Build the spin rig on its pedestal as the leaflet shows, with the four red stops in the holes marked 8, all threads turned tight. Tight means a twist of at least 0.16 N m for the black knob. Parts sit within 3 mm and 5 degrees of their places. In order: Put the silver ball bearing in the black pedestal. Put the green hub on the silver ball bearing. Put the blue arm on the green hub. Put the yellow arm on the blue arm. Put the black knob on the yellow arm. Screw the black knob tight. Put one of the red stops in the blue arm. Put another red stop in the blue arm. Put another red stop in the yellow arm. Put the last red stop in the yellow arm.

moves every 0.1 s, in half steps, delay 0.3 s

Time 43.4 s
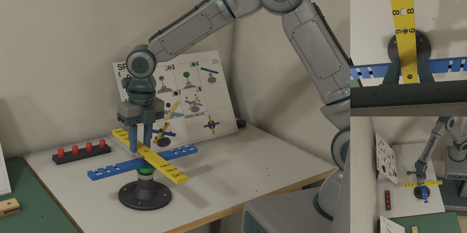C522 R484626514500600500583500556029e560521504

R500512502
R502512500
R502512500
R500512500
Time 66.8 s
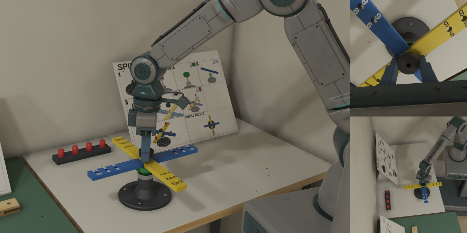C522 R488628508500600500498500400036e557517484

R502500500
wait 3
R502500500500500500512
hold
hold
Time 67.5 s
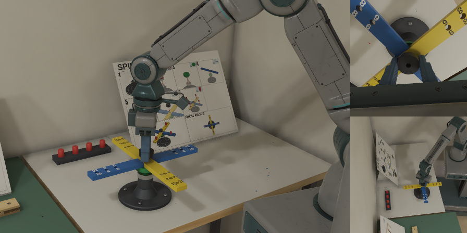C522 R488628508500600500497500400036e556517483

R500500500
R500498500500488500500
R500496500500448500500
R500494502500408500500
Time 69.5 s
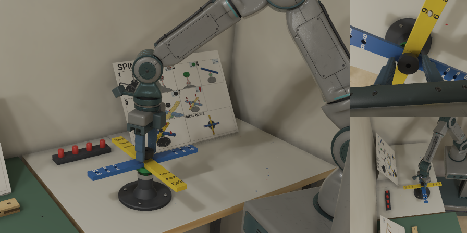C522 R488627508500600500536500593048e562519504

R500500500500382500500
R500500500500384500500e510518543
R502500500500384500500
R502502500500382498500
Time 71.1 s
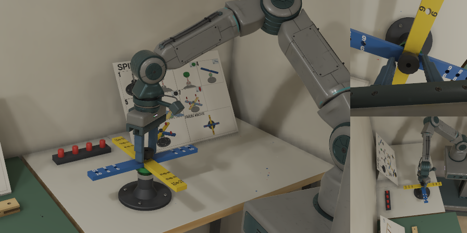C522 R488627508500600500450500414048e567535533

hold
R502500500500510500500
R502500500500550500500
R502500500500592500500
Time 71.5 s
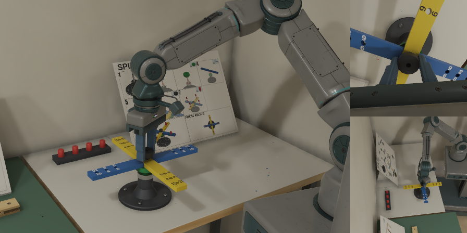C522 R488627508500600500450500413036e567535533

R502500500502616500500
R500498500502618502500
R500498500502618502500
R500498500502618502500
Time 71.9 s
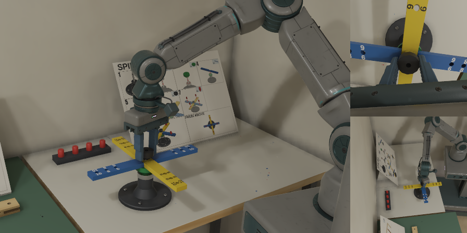C522 R488627508500600500425500433036e566532529

R500498500500618502500
R500498500502618502500e495480462
R498498500502618502500
R498496500502618502500
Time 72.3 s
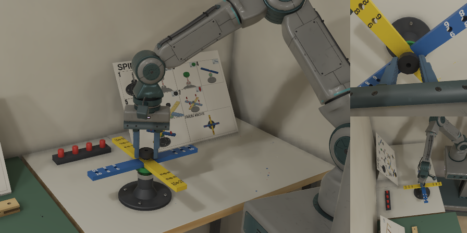C522 R489627508501600500400501510036e565526520

R498496500502618502500
R496496501502618502500
R496496501502618502500
R496496501502618502500
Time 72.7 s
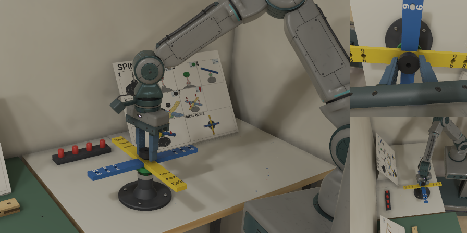C522 R489628508501600499440501580036e564523513

R496496503502618502500
R496496503502618502500
R496494503502620502500
R496494503504620501500
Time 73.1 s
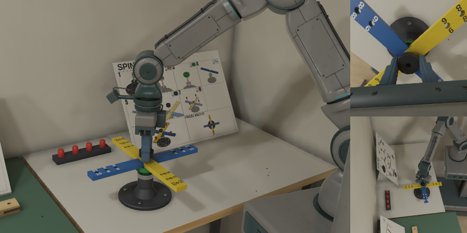C522 R489628508501600499518501598036e562520505

R496494503502618500500
R496494503502618500500
R498494502502618500500
R498494502502618500500
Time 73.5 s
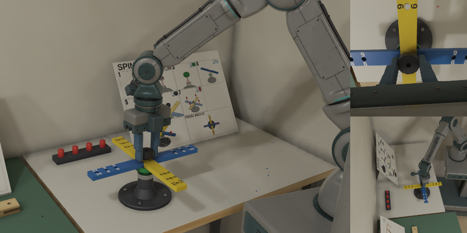C522 R489628507500600499585500553036e561518498

R498494502502618500500
R498494502500618500500
R498492502500618500500
R500492502500618500500
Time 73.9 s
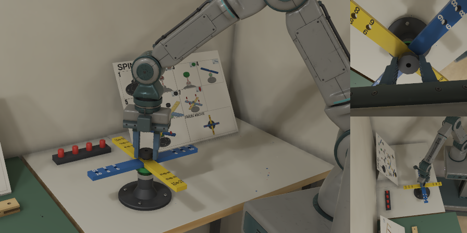C522 R489628507500600499599500484036e559517492

R500492502500618500500
R500492502500608500500
R500492502500568500500
R500492502500528500500
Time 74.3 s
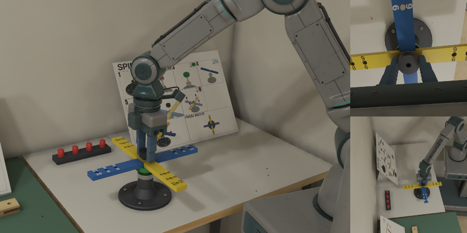C522 R488628508500600500547500412036e557517486

hold
hold
R502500500500500500500
hold
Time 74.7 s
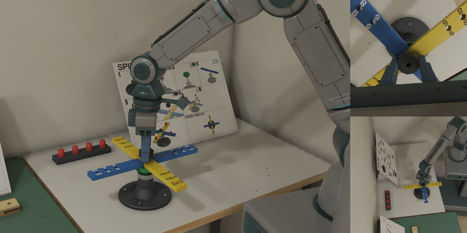C522 R488628508500600500497500400036e556518483

hold
hold
R502500500500498500512
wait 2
R500500500
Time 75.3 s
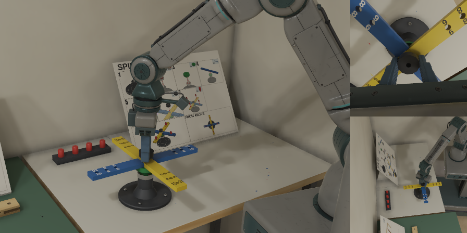C522 R488628508500600500496500400036e556518482

R500498500500494500500
R500496500500458500500
R500494500500414500500
R500496502500388500500
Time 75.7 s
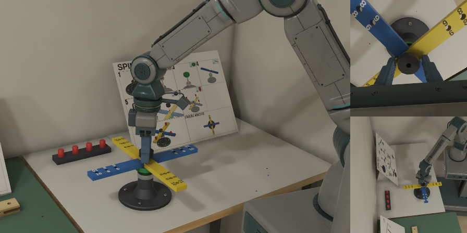C522 R489628508500600500497500400048e556517483

R500498502500382500500
R500498502500382500500
R500498500500382500500
R500500500500382500500
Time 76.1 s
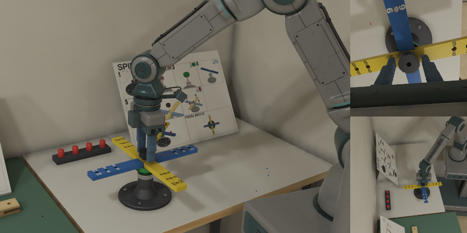C522 R489627508500600500553500415048e558517486

R500502500500382500500
R500502500500382500500
R502500500500382500500
R502500500500382500500
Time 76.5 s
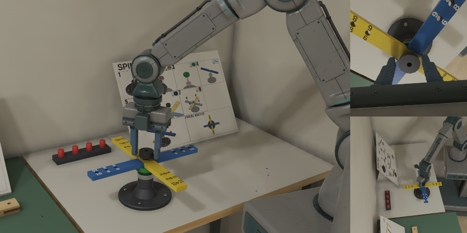C522 R488627508500600500598500482048e559517491

R500500500502382498500
R500500500502382498500
R500500500500382500500e509508537
R502500502498384500500
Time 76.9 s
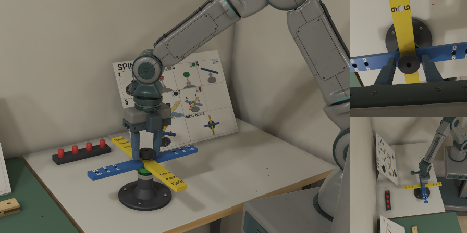C522 R489627508500600500580500560048e561518497

R502500502500384498500
R500500500500382498500
R500500498500382500500
R500500502500382500500
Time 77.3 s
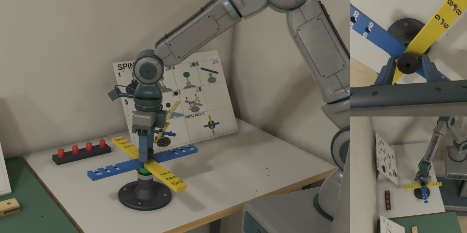C522 R489627508500600500510500599048e562519504

R500500500500382500500
R500500500500382498500e506520544
R500502500500382498500
R500502500500382500500
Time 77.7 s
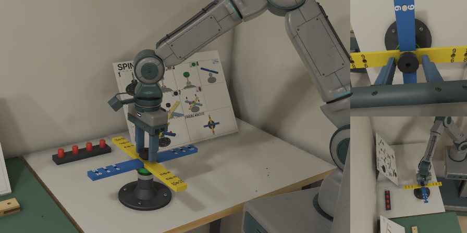C522 R489627508500600500434500575048e564521511

R500500500500382500500
R502500500500382500500
R500500500500382498500
R500502500500382498500e504534546
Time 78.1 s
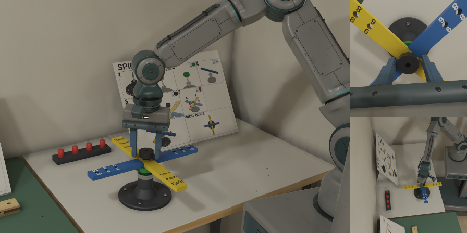C522 R488627508500600500400500502048e565526519

R500500500500388498500
R502500502500424500500
R500500500500466500500
hold
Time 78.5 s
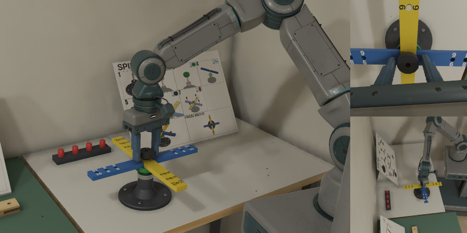C522 R488627508500600500431500428048e566531527

R500500500500500500460
R500500500500502500460
R500498500500502500460
R500500500500502500490
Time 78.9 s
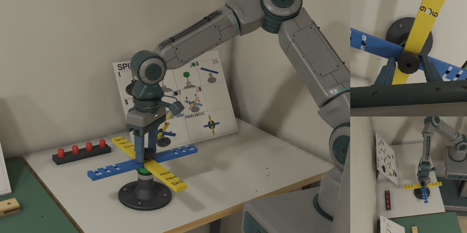C522 R488627508500600500450500413048e566534531

R500500500500506500490
R502500500500542500490
R502498500500584502500
R500498500500610502500
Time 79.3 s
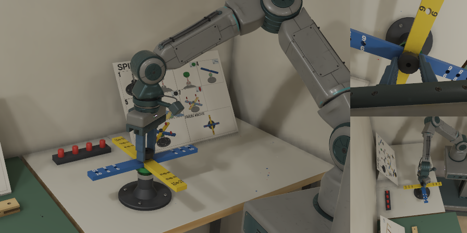C522 R488627508500600500449500414036e566534531

R500498500500618502500
R500498500500620502500
R500498500500618502500
R500498500502618502500e497478462
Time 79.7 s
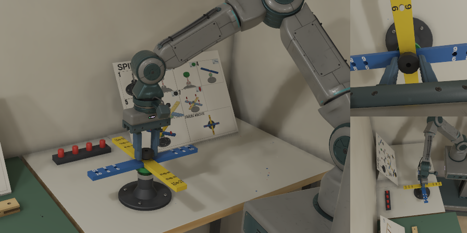C522 R488627508500600500410500455036e566530526

R500498500502618502500
R498496500502618502500
R498496500502618502500
R498496500502618502500
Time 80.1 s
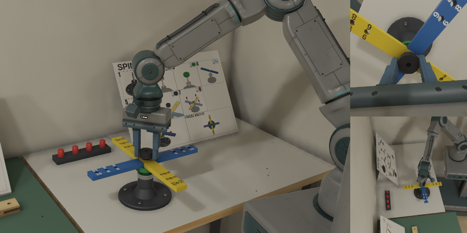C522 R489627508501600499407501536036e565525518

R498496500502618502500
R496496501502618502500
R496496503504618501500
R496494503504618501500
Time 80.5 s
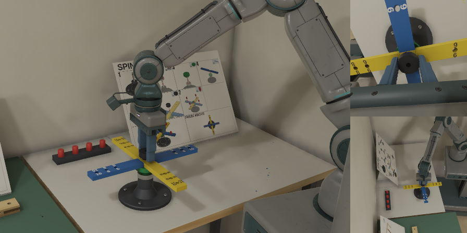C522 R489628508501600499454502589036e563522510

R496494503504618501500
R496494503504618501500
R496494503502618502500
R496494503502618500500
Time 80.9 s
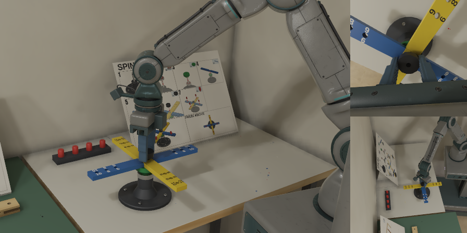C522 R489628508500600499543501590036e562519503

R498494502502618500500
R498494502502618500500
R498494502502618500500
R498494502502618500500
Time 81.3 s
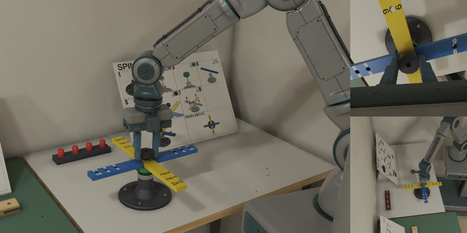C522 R489628507500600499596500529036e560518496

R498492502502618500500
R498492502500618500500
R500492502500618500500
R500492502500618500500
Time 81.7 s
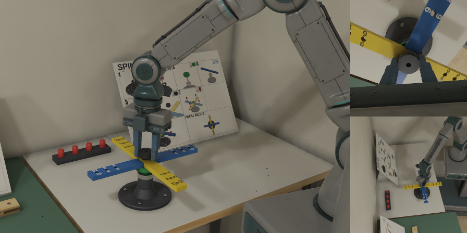C522 R489628508500600500586500450036e559517490

R500492502500614500500
R500492502500578500500
hold
R500492500500506500500
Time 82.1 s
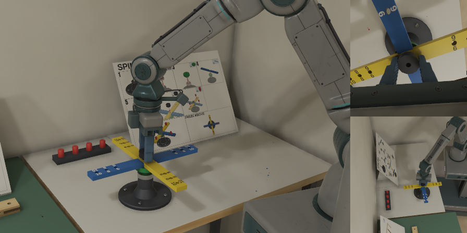C522 R488628508500600500522500402036e557517484

hold
hold
R502500500
hold
hold
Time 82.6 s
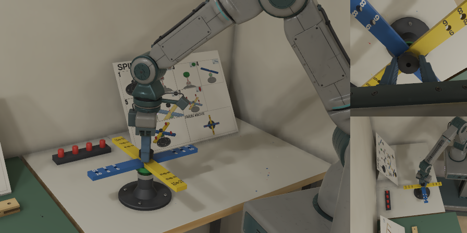C522 R488628508500600500497500400036e556518482

hold
R502500500500500500512
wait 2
R500500500
R500498500500486500500
